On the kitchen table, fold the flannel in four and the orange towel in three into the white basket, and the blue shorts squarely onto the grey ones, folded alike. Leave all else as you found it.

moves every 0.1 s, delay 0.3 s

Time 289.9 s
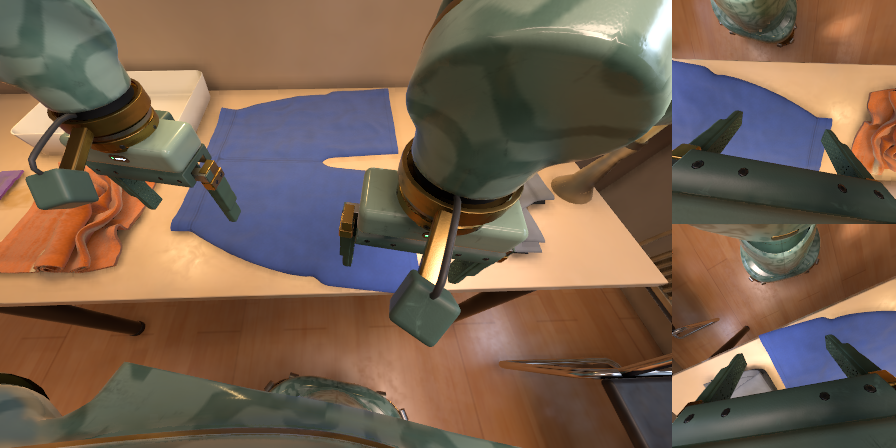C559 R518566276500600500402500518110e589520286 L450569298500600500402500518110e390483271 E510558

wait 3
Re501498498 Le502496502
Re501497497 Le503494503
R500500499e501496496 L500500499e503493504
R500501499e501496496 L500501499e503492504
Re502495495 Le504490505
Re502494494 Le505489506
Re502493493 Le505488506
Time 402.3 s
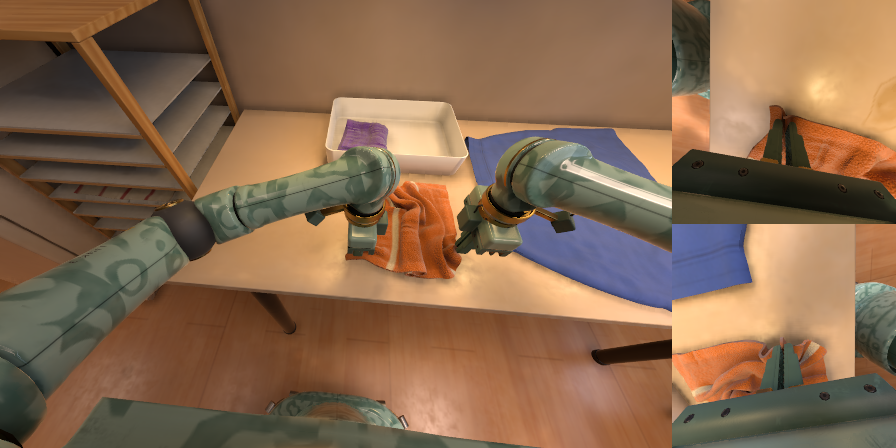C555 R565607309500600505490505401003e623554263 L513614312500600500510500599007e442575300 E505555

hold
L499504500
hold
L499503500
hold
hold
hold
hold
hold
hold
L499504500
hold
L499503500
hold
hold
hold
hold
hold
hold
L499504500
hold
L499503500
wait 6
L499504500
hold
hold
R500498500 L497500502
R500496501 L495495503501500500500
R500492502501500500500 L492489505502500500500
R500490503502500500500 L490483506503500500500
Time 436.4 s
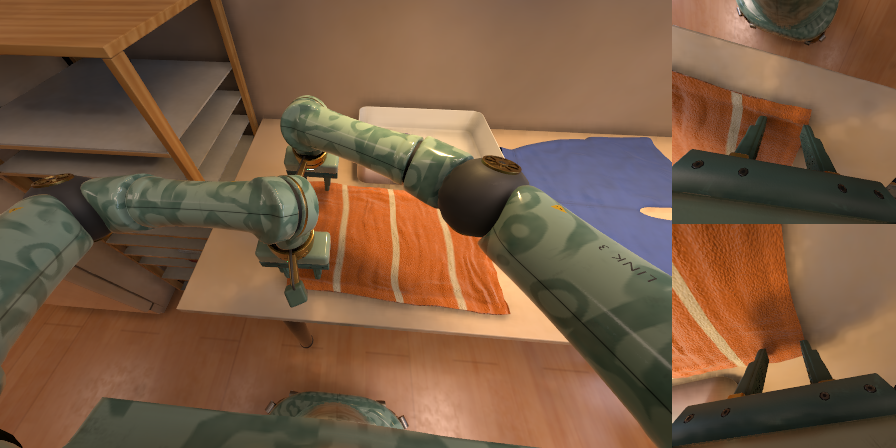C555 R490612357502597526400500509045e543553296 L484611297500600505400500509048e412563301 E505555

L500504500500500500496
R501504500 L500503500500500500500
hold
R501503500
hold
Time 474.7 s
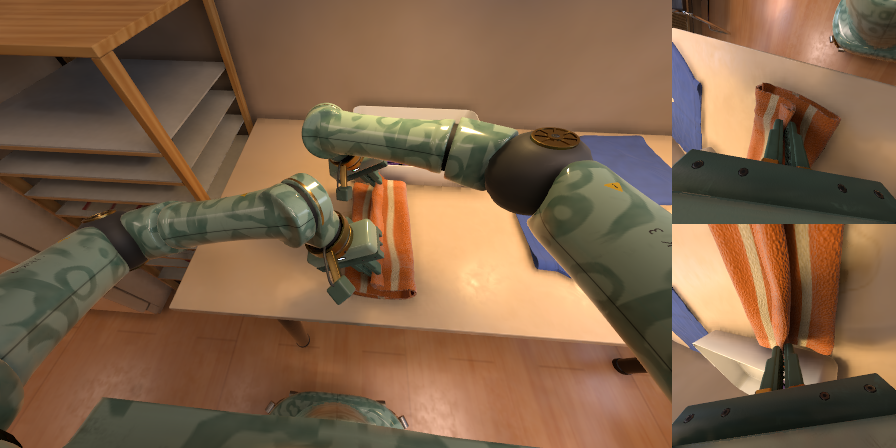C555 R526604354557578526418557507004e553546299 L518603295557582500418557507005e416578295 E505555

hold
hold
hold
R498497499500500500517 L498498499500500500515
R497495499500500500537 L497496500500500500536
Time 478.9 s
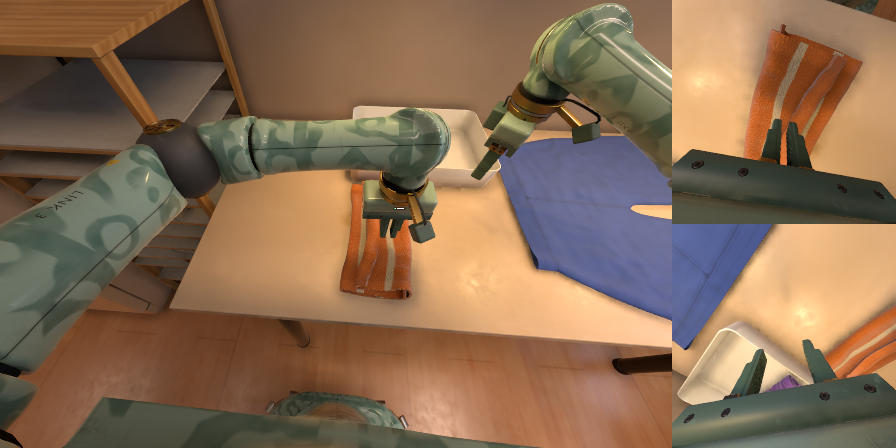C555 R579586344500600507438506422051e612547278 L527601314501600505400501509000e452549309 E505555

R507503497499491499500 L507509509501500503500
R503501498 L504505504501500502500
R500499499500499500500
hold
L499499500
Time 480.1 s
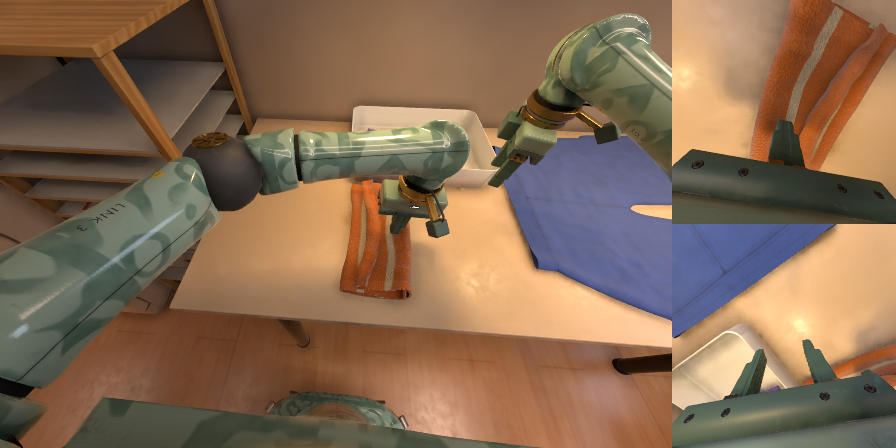C555 R585588342500600505458505410051e614549275 L532608321491599506401491509000e465551305 E505555

L500502499
L500507499
L500511499
L500512499
L500509500
L500505500
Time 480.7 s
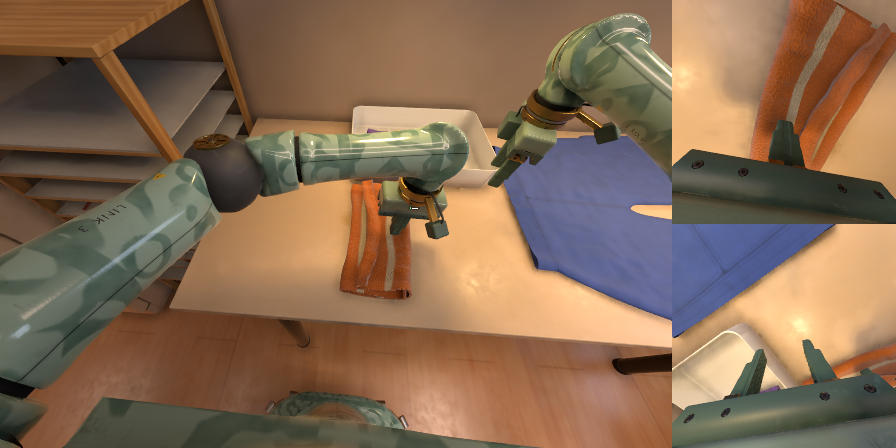C555 R584588342500600505458505410051e614549275 L532609321491599506401491509000e465552305 E505555

hold
L499502500
L499501500
hold
hold
hold
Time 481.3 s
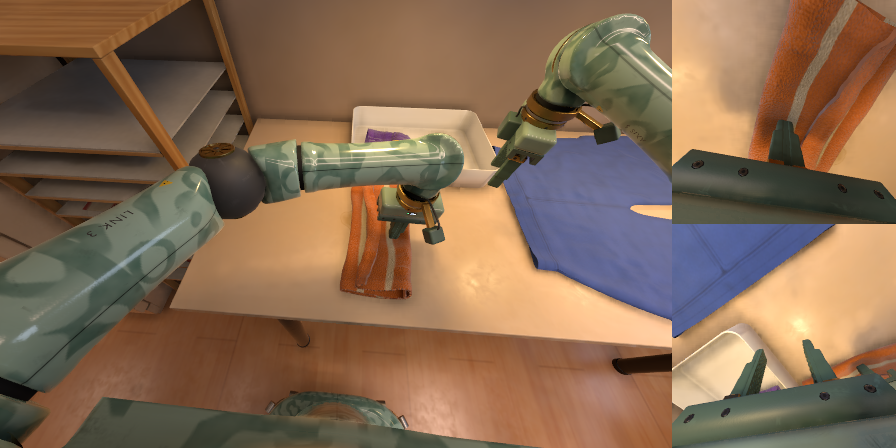C555 R585588342500600505458505410051e614550275 L532612321492599506401491509000e465554304 E505555

L499501500500500500510
L497501500
L495501500500500500514
L494501500
L493501500500500500510
L493501500
L494501500500500500509
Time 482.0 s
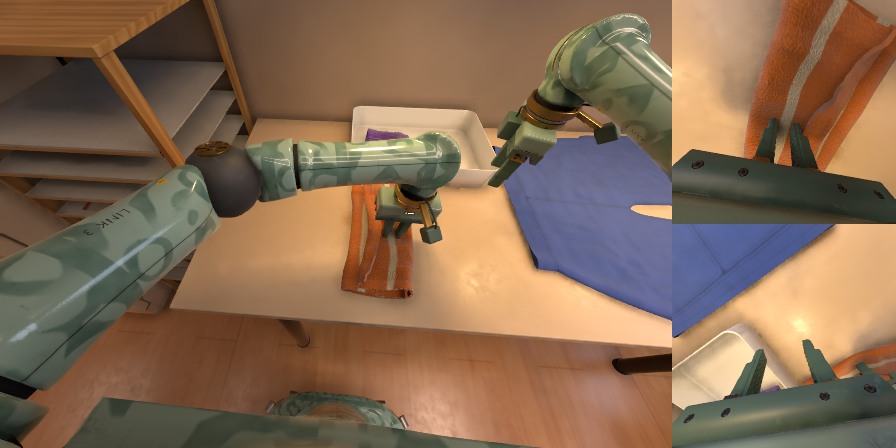C555 R584588342500600505458505410051e614550275 L531612321492599506401491509019e464554305 E505555

L493501500
L493502500500500501510
L493501500
L494501500500500500510
L493501501
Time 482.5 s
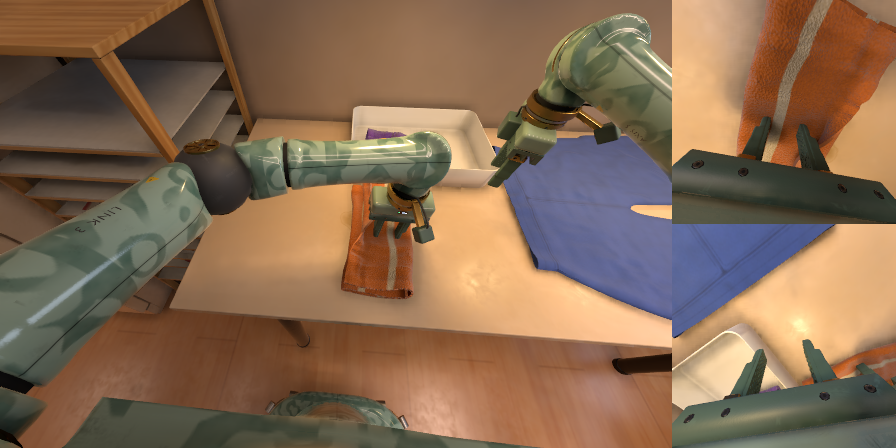C555 R584588342500600505458505410051e614549275 L528612321492600506401492509047e461554306 E505555

L493501501500500501509
L493501500
L494501500500499501509
L493501500
L493501500500500501510
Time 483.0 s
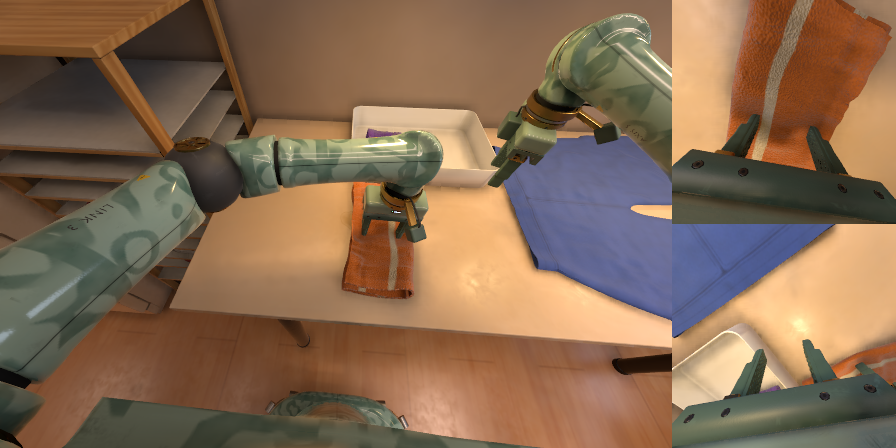C555 R585588342500600505458505410051e614549275 L525612322492600506401492509066e458553307 E505555

L493501500
L494502500
hold
L498501500
hold
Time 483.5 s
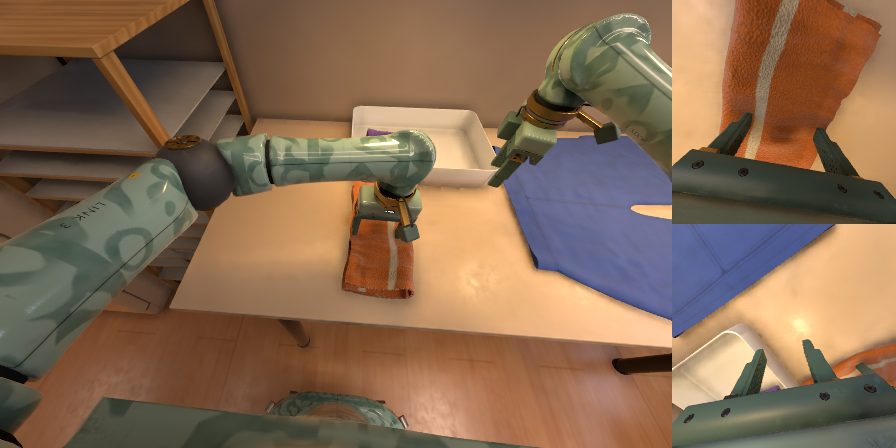C555 R584588342500600505458505410051e614549275 L523612322492600506401492509086e455553307 E505555

hold
R496499501500498500500 L498493499500502501497
R492499502499497500500 L498484497499504501492
R487499503499496501500 L498479494498507501500
R483500503499495501500 L498478491497510501500
R482501503499495502500 L498483490497512502500
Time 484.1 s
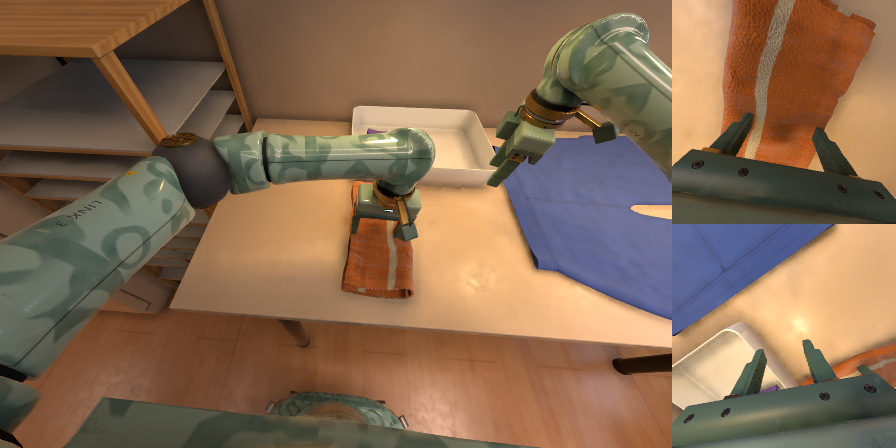C555 R583587342500600505459504409051e614549275 L522610321492599506401491511077e454553308 E505555

R481501503500496502497 L497489489498514502495
R481501502500496502497 L497492488498515502500
R481501502500496502500 L497493487498515501497
R481501502500496503500 L498494487497516501500
R480502502500496503500 L498495487497516502496
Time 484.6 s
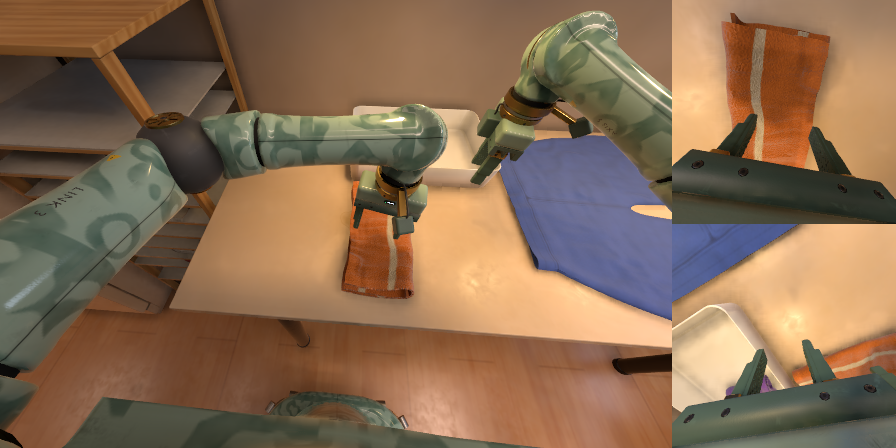C555 R574588344497600503466502406048e609550279 L520601317490599504406489532073e453547309 E505555

R481503502500496502500 L497495487498515502500
R481503502500496502500e488507507 L497496487498515501497e500503500
R481503502500496502500 L498497488498515501500e500505499
R480504502500496503500 L499498488498515501497
R480503502500496503500 L499499489497515502500
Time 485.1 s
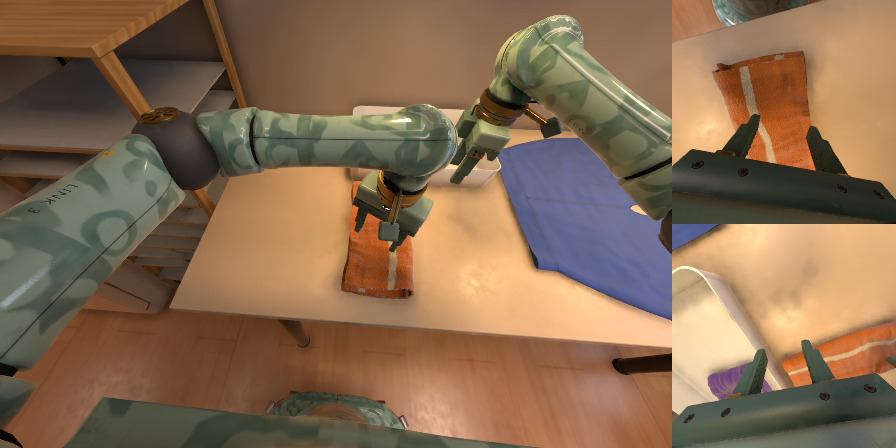C555 R564589345492600502474500404048e604551283 L519599310488599503419489558063e453546309 E505555

R481504502500497502500 L499499489497515502500
R480504502500497502500 L499500490498515501500
R480504501500497502500 L500501490498515501495
R480504501501497502500 L500501490498515501500
R480506502501497502500 L501501491498515501500e505507498
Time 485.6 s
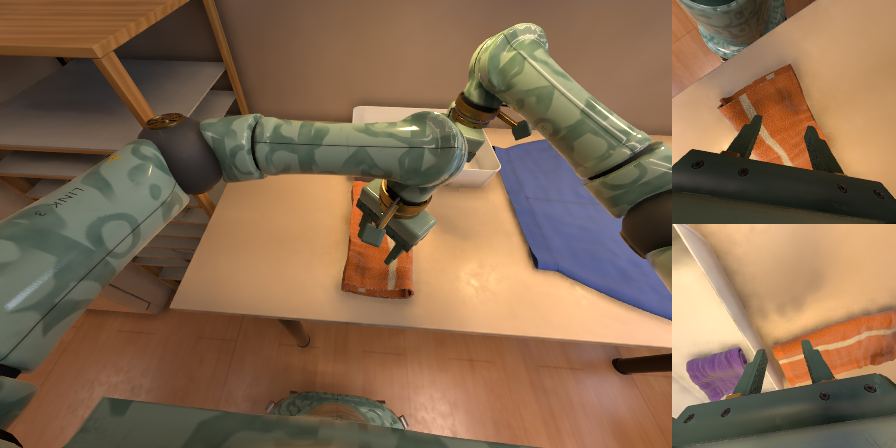C555 R554592347488599501480499402048e598554286 L518598304485599502439490579060e454547309 E505555

R479506502501497502500 L502502491497515502500e506509498
R479507502501497501497 L502504491497515502496e506508497
R480508502501497501500 L502504492498515501500
R480508501501497502500 L502504493498515501500
R481509501501497502500 L502505493498515501500
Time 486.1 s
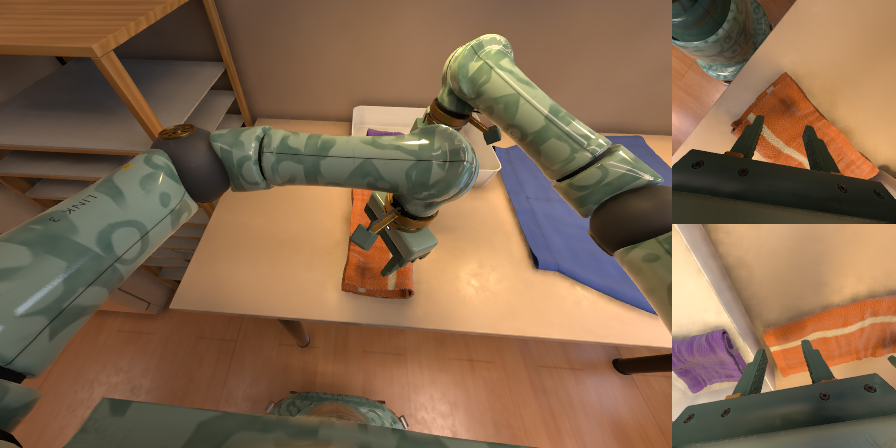C555 R543595348484599501486499401048e592557289 L519599299483599501464493593050e456550308 E505555

R482510502501497502500 L502505494498515501496
R482513501501498502500 L502507495497516501500
R483514501 L502510496497515502500
R486513500500500501500 L502510497498512501500
R491510500 L501508498499508501500e502513496
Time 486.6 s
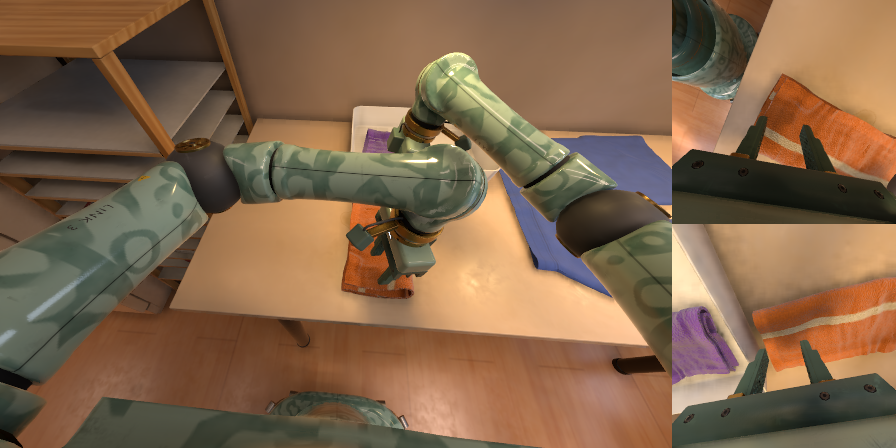C555 R533601350481598501492500400045e585561291 L520602296481598502492496600047e458554306 E505555

R495506500 L500504498499504500500e501509497
hold
hold
R500499499500500501500
hold
